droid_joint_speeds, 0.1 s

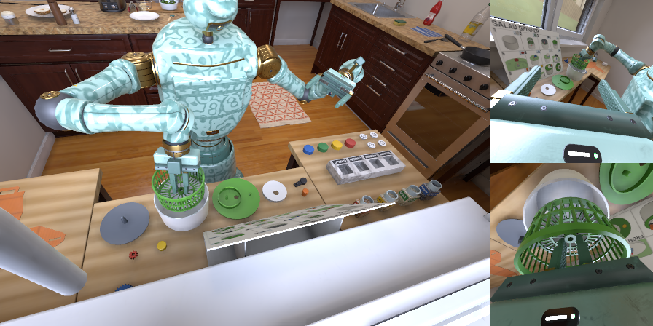R joints 112 40 -88 112 -140 114 -128, 550 -175 929, 32 -10 -94, 32 95 1, 20. L joints 4 50 53 124 -74 88 -54, 394 338 1084, 48 -87 -7, -86 -49 14, 110. Torso joints 196. Camera 934 -151 1459, -61 26 -75, 31 95 8

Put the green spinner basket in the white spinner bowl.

[-0.06, 0.02, -0.02, 0.04, -0.04, -0.04, 0.05, 0.86, 0.00, 0.00, -0.01, 0.00, 0.00, 0.00, 0.00, 0.00, 0.000]
